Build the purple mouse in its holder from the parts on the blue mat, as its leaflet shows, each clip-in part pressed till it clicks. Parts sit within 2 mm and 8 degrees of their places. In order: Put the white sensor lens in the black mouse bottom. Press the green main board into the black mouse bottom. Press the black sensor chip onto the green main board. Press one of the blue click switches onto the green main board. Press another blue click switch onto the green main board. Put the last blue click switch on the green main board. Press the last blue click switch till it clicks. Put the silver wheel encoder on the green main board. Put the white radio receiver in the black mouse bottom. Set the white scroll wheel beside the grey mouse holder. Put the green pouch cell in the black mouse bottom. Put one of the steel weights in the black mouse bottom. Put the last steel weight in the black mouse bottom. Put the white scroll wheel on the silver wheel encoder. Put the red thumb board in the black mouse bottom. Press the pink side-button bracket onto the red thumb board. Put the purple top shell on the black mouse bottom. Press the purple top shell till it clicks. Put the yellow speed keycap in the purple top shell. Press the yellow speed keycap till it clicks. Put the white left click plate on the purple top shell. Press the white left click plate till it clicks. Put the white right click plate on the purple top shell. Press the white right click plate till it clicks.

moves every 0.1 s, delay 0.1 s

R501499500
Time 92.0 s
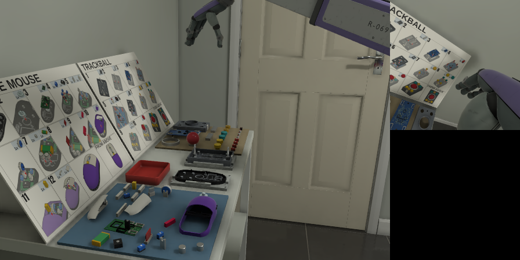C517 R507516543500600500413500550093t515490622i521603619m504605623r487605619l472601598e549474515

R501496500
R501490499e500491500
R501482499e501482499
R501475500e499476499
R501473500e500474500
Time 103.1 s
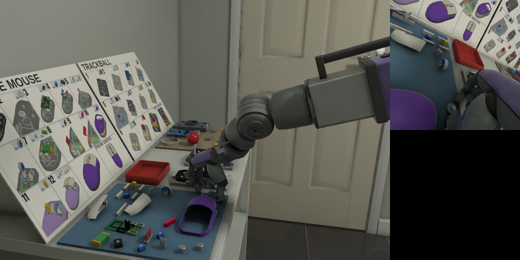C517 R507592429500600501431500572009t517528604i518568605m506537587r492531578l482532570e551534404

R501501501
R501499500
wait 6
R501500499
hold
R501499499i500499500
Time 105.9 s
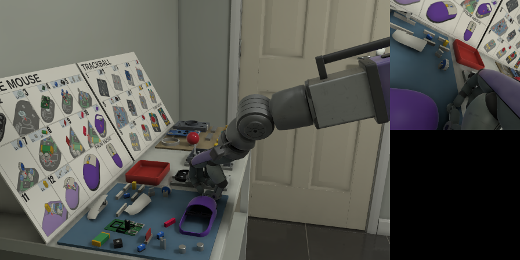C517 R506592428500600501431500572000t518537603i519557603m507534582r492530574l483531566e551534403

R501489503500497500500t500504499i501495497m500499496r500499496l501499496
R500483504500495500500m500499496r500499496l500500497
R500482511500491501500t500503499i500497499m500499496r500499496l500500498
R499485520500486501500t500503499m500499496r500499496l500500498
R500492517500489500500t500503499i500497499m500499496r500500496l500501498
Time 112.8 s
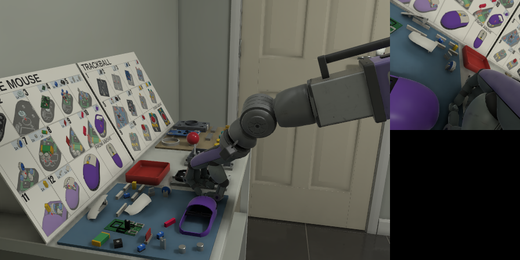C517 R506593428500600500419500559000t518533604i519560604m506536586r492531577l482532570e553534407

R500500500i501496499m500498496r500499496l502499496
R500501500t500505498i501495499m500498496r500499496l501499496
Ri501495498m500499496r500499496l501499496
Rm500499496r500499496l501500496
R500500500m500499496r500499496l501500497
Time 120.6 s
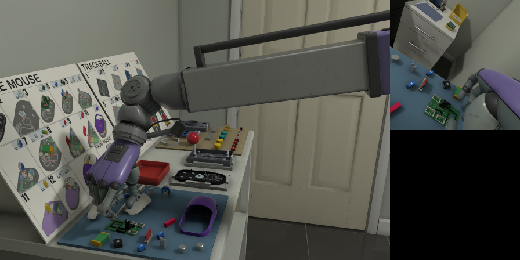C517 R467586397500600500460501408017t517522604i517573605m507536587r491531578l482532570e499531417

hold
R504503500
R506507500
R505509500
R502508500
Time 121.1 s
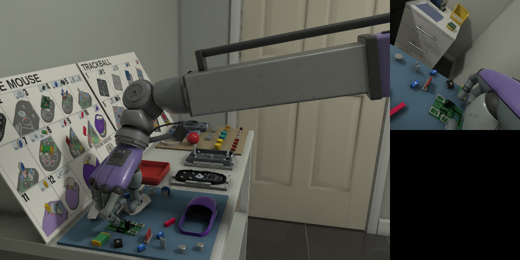C517 R468588397500600500460500408017t517522604i517573605m507536587r491531578l482532570e500532417

R501507501
R501505501
R501504501
R501502500
hold
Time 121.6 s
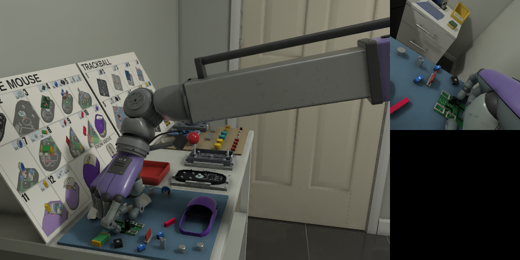C517 R468592397500600500460500408017t517522604i517573605m507536587r491531578l482532570e500536417

hold
hold
hold
Rt501503500
Rt501505500
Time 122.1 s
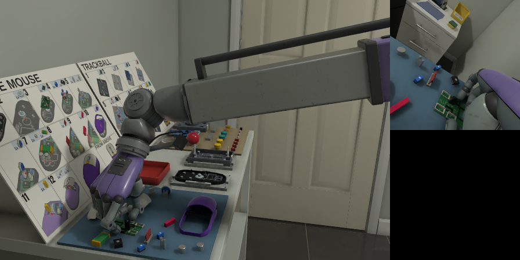C517 R468592397500600500460500408017t517523604i517573605m507536587r491531578l482532570e500536417

hold
Rt500499500
Rt500500499i501496499m500500499r500500499l501500500
Rt500503499i501495499m500498496r500499496l502500497
Rt500503499l502499496
Rt500504499m500498496r500499496l501499496
R501498501i500496499m500498496r500499496l501499496
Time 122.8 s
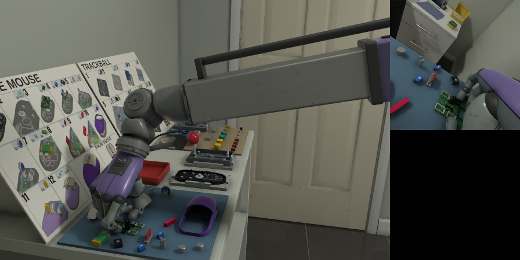C517 R468592397500600500460500408013t517525604i518571604m507535583r492530576l483531567e500536417

R501494501500502500500t500505498m500498496r500499496l501499496
R502489501500506500500i500495499m500499496r500499496l501500496
R502484501500509501500m500499496r500499496l501500497
R503481503500515501500i501494498m500499496r500499496l501500497
R506480507500523500500m500499496r500499496
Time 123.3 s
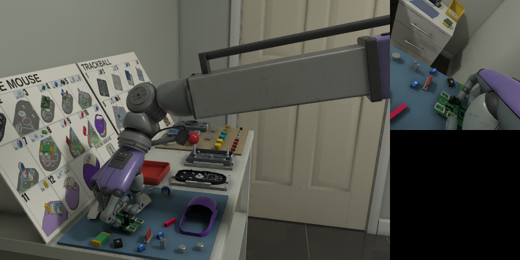C517 R468588397500600500453500412011t517526604i517571605m507532577r492529570l483530561e502533417

R509482512500528500500m500500496r500500496l500501498
R511487517501529500500
R512492519501529500500
R513496520500529500500m500501498r500500497l500500499
R513498520500529501500
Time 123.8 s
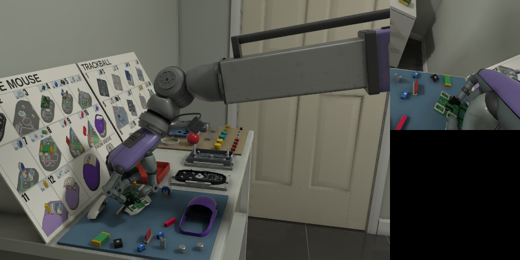C517 R472581404501600500418501443011t517526604i517571605m507532572r492529566l483531557e516526415

R513499520501529500500
R513499520501530500500
R513499520501530500500
R513500521501529500500
R513500521501529500500
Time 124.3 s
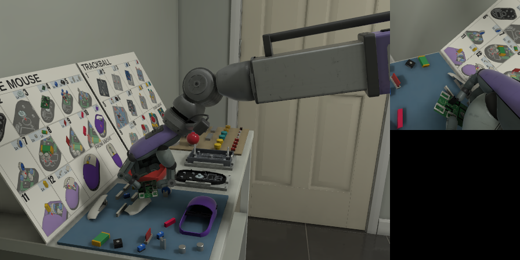C517 R479581414501600499400501494011t517526604i517571605m507533570r492528564l483531556e529525412

R513499520501529500500
R513499520501529500500
R512499521501530500500
R513499521501530499500
R513499520501530499500
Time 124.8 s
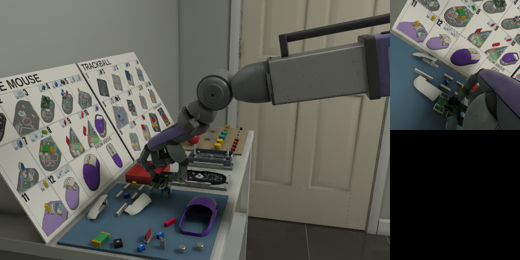C517 R485581425500600499411501546011t517526604i517571605m507533570r492528564l483531556e535525409

R513500520501530499500
R512500521501529499500
R512499521501529499500
R513499521501530499500
R513499521501530499500
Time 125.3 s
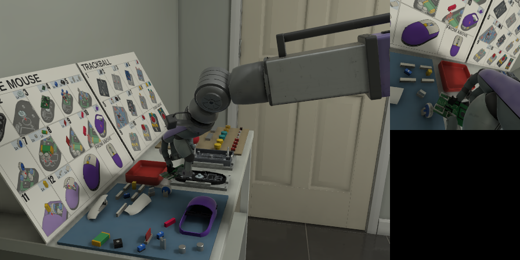C517 R491581436500600498447501585011t517526604i517571605m507533570r492528564l483531556e533525408

R513500521500530499500
R513501521500530499500
R512503520500530499500
R512506519500530499500
R509510515500526499500
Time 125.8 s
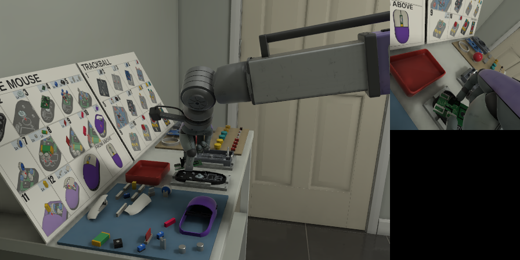C517 R497582446499600498499502600011t517526604i517571605m507533570r492528564l483531556e526526412

R506514509500518499500
R503513504500511499500
R502507501500505499500
Rt500504499i501494497m500500499
hold
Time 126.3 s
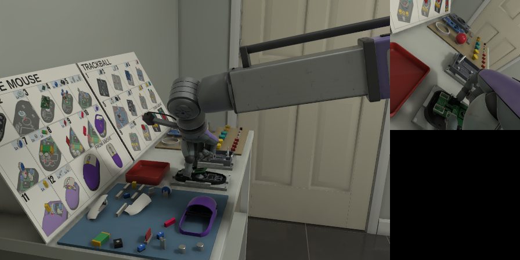C517 R500587451499600498528502596011t517526604i517571605m507533570r492528564l483531556e520531416

hold
R501499500501500502500
R501500499502501505500
R501502499
R501503500
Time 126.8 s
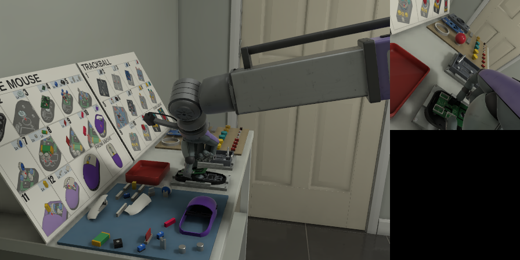C517 R500588450496600500529502596011t517525604i517570604m507533570r492528564l483531556e521531415

R501503500
hold
R501501500
hold
hold
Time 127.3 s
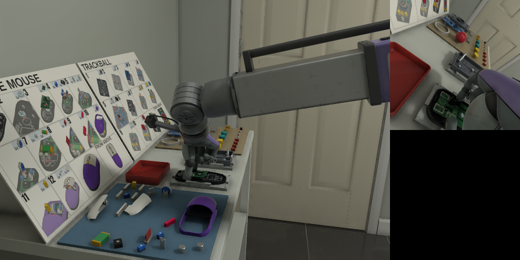C517 R500589450495600500529501596011t517525604i517570604m507533570r492528564l483531556e521533415

R501499500
R501497500
R501496500
R501495501
hold
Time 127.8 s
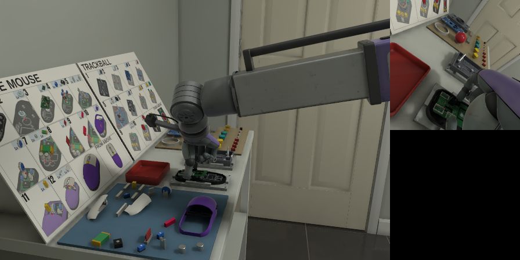C517 R500588450495600500529501596011t517525604i517570604m507533570r492528564l483531556e521532415

hold
hold
R501499500502499502500
R501499500503499504500
R502500499503498504500
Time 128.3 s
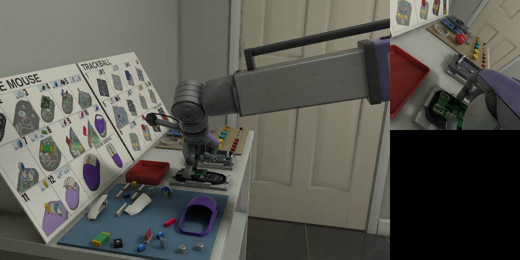C517 R499588450493600502528500596011t517525604i517570604m507533570r492528564l483531556e522532415

R502500500503498504500
R501500500503499504500
R501500500503499504500
hold
R501501500
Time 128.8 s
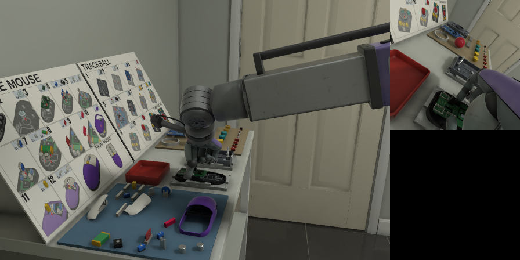C517 R499588450486599507526497597011t517525604i517570604m507533570r492528564l483531556e526533412

R501501500
R501501500
R501501500
hold
R501500501
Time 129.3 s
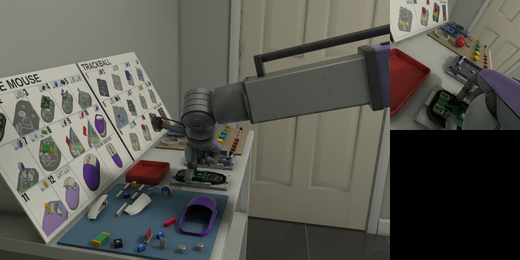C517 R499589450486599507526497597011t517525604i517570604m507533570r492528564l483531556e526534412

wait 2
R501499500
hold
R501501500
R501504500
R501506500
R501508501
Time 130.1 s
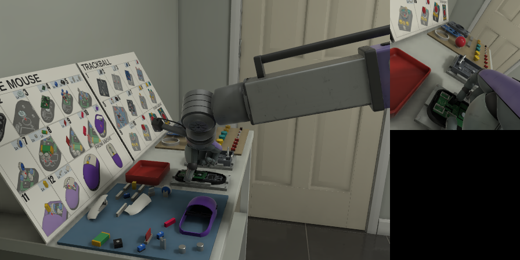C517 R499590450486599507526497597011t517525604i517570604m507533570r492528564l483531556e526535412

R501510501
R501511501
R501513501t500506499i500496501
R501515501
R500500501500500500500
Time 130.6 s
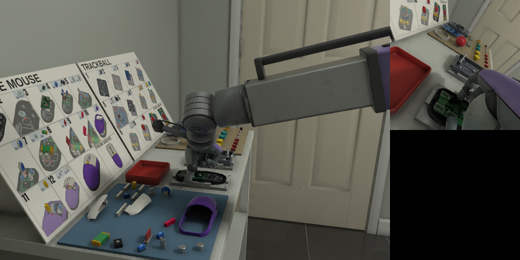C517 R500590450486599508525496597012t518525603i518571602m507533570r492528564l483531556e526536412

hold
hold
R501502501499500500500
hold
hold
R501501501
R501499501
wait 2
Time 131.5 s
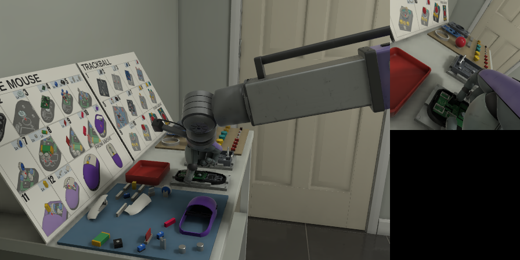C517 R499590450486599507525496597011t517525604i517570604m507533570r492528564l483531556e526535412

Rt500504498
Rt500501500i500499500
Rt500499500i500501500r500500501
Rr500501500
Rt500499500i500502500r500500499
Rt500498500i500502500r500500499
hold
R501497500
R501494500
R501491500m500500505r500500503l500500504
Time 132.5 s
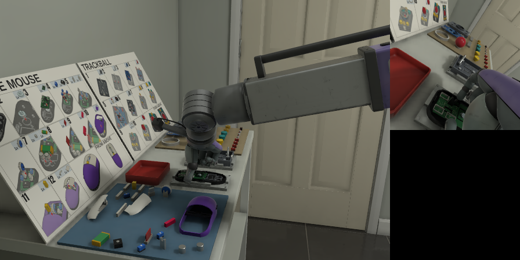C517 R500589450486599507525497597015t517522604i517572604m507533570r492529565l483531556e526535412

R501491501i500500501m500501511r499501506l500500509
R501494501i499501501m500502511l500500506
R501497500m500503509l500501508
Rm499502506r500501503l500501506
Rm499502505r500501503l500501506
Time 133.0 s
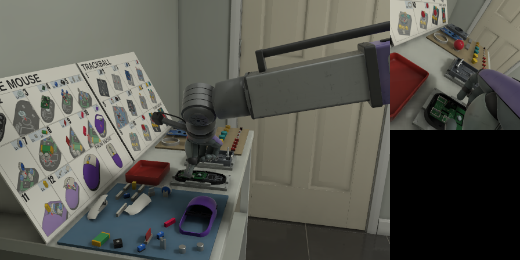C517 R499586450486599507525497597017t517522604i517573605m507535583r491530572l482531565e526532412

R500497500t499502500i500498500r500501505l500502505
R498487494499498499500t500505500i501495500
R495477486499495498500
R490473475499493498500i501495500
R486477467499492498500t500502499i500495499
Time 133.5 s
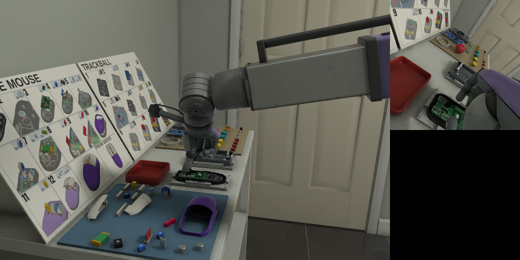C517 R498580446488599506521497598011t517526604i518569605m506536586r492531578l482533570e526528410

R482485459499491498500
R480493455499491498500t500502500
R479498454499490498500t500503500
R479499454499490498500t500502500
R480499454499491498500t500501499i500497499m500500499r500500499l501500499
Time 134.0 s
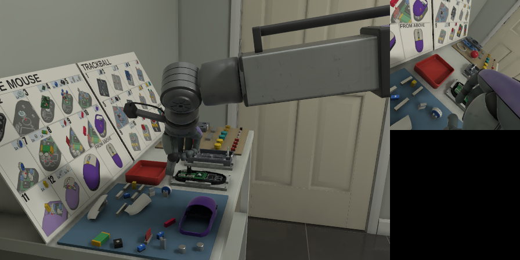C517 R487575424491600503504498600005t517530604i518565605m506536586r492531578l482533570e520522393

R480499453499491497500t500499500i500499500m500500501r499500500l501500500
R481499454499490497500t501500500m500500501
R480500454499490498500t501503499i501497499m500499498r500500498l501500499
R481503455499491498500t500500501i500499500m501500500r500500499l500500501
R481508457499491498500t500500501i500501501m500501501
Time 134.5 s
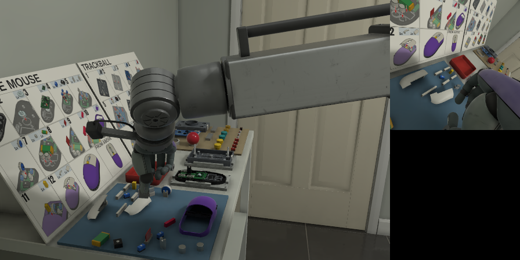C517 R476576398496600501487498599002t518532603i519562604m506536586r491531578l482532569e512522373

R485515465499492498500i499502501
R489519475499493498500
R494518485499495499500
R497515490499497500500
R499508496500498500500
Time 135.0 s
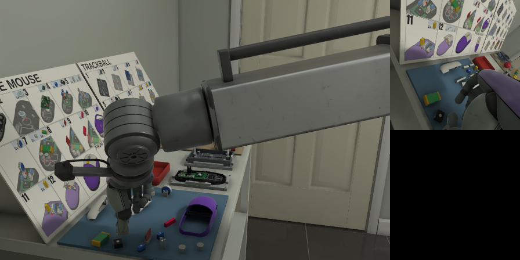C517 R470584384500600500475500597004t518531604i518564605m506537587r491531578l481532570e506528360

R500501499500499500500
hold
hold
R499503500
R498508499
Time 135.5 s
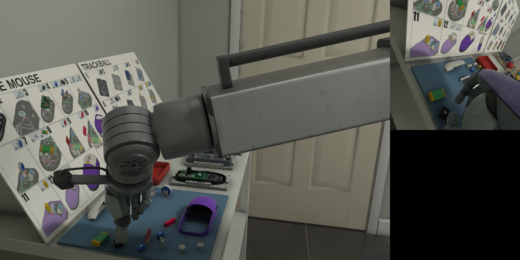C517 R470586383500600500474500597004t518531604i518564605m506537587r491531578l481532570e505530359

R498510499
R500509500
R501507501
R502505501
R501503501
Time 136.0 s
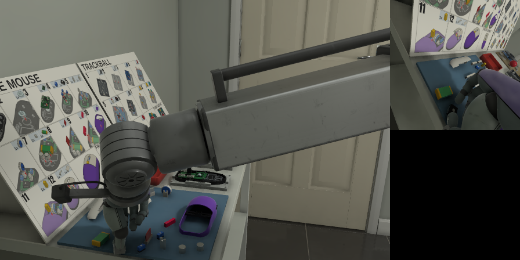C517 R469591383500600500474500597004t518531604i518564605m506537587r491531578l481532570e504534359

R501501500
hold
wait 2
Rt500504499i501496499
Rt500505500i501495499
Ri501495499
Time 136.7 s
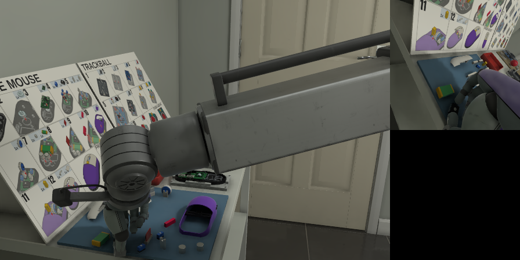C517 R469592383500600500474500597003t518532604i518563605m506537587r491531578l481532570e504535359

Rt500501500i499500500
Rt500500499i500498499m500499499l501500500
Rt500502498i501496498m500498496r501499496l502499497
Rt500502498l502499496
Rt500504498i500496498m500498496r500499496l502499496
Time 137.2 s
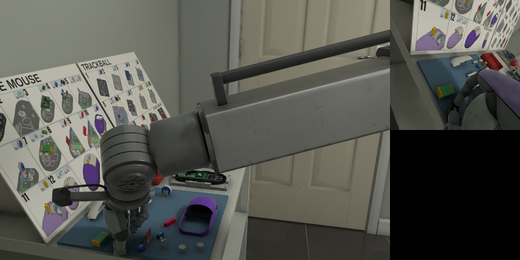C517 R469592383500600500474500597000t518534604i519559604m506535585r492531576l482531568e504535359

R501497501t500504498m500498496r500499496l501499496
R501493502t500505497i501495498m501498496r500499496l501499496
R502486502500501500500m501499496r500499496l501500496
R502480502500503500500m500499496r500499496l501500497
R507477511499505501500m500499496r500499496l501500497
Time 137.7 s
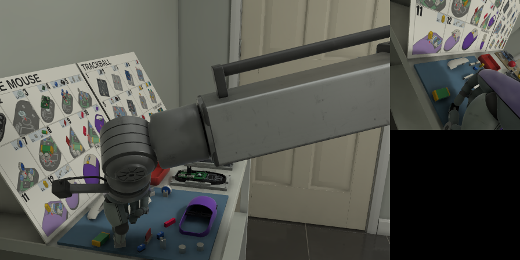C517 R469588383500600500475500597000t518535604i519560604m507533579r492529571l483530562e504533359

R515479527499507501500t500504498m500499496r500499496
R522484539500509501500m500499496r500499496l500500498
R525493545500510501500
R526498547500511501500m500500497r500500497l500501499
R526499548500511500500
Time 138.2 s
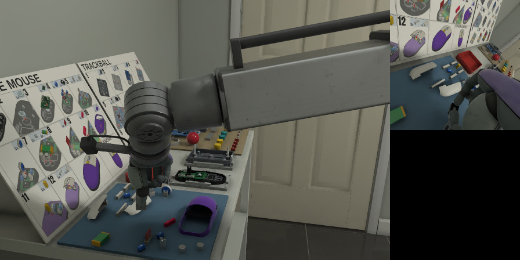C517 R478580400498600499490501599000t518535604i519560604m507531573r492528566l483530558e510525371

R526499548500510500500
R527499548500510501500m500501498r500501498
R527499548500511501500
R526499548500511501500
R526500547500510501500
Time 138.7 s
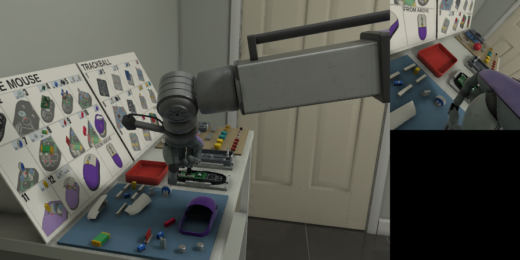C517 R491580425496600498509502600000t518535604i519560604m507533570r492529564l483531557e518525392

R526500547501510501500
R524501543501510500500
R521505537500509500500
R514510525500506500500
R508514514501504501500
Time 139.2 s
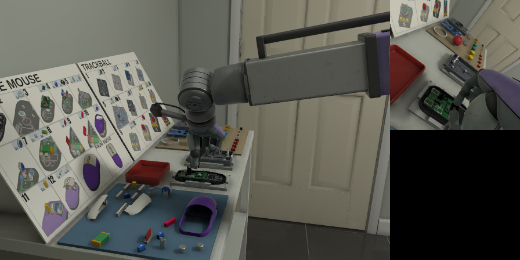C517 R503582447495600499526503597000t518535604i519560604m507533570r492529564l483531557e525526411

R503512504
R502506501
hold
hold
hold
R501499500501500502500
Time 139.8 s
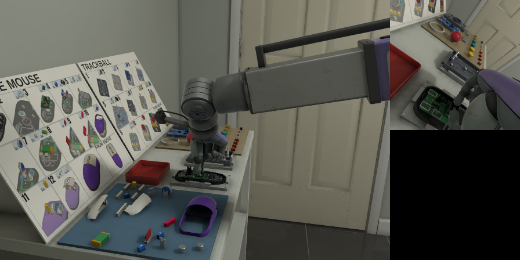C517 R504587450494600500528502596000t518535604i519560604m507533570r492529564l483531557e526530414

R501499500502501504500
R501500499502501505500
R501500499503501506500
R501500500503501506500
R501500500503500505500
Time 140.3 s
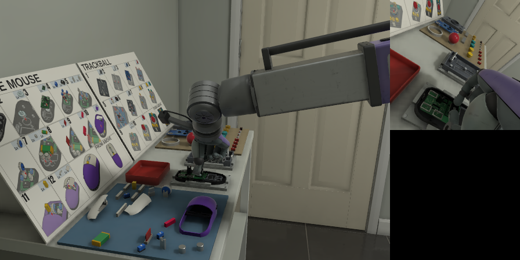C517 R504587449486599504529500596000t518535604i519560604m507533570r492529564l483531557e529531412

R501502500501500503500
R501503500500500502500
R501502500
R501501500
R501501500
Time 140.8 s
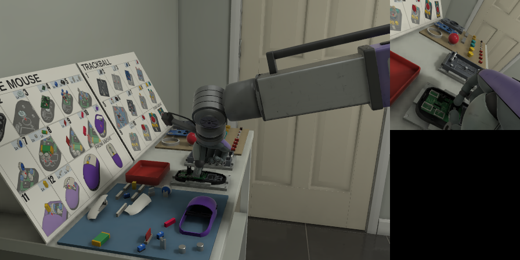C517 R504588449482598506529500596000t518535604i519560604m507533570r492529564l483531557e531533411

hold
hold
R501502501
R501504501
R501506501
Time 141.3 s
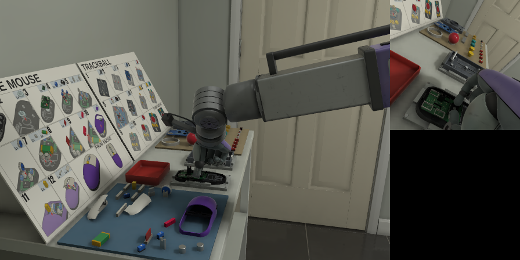C517 R504588449482598506529500596000t518535604i519560604m507533570r492529564l483531557e531533411

R501508501
R501510501
R500500501
hold
hold
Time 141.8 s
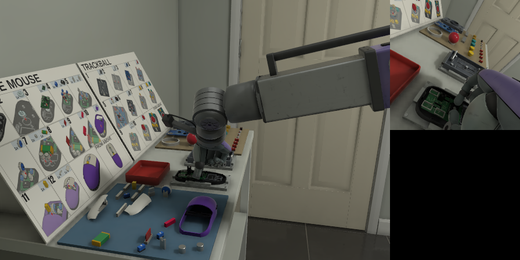C517 R504589449482598506529500596000t518535604i519560604m507533570r492529564l483531557e531534412

hold
hold
hold
R501499501
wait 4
Rt500502499i500497499
Rt500501500i500501500r500500499
Rt500499500r500500499
R501500500r499500500
Rt500498500i500501500r499500500
Rt500498500i500502501r500500499
Rr500500499
